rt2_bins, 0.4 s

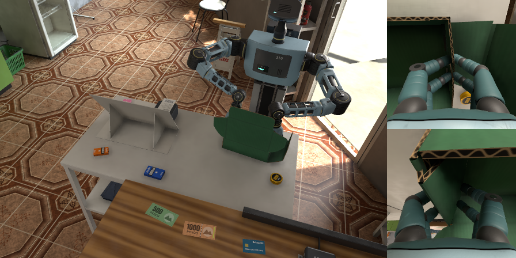R 486 -94 893, 46 -1 -89, 2 100 0, 26, tips 19 -19 130, 19 23 130, -19 17 129, -19 -18 130. L 466 144 903, 1 13 -99, 3 99 13, 0, tips 19 6 130, 19 -6 126, -19 -6 126, -19 8 127. Base. Camera 1630 185 2022, -67 -28 -68, -41 91 2

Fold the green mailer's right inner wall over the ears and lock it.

0 130 124 130 127 81 129 239 128 130 127 128 123 127 128 125 127 128 132 127 128 128 128 128 128 128 255 127 134 132 128 128 128 128 128 128 128 128 128 128 128 128
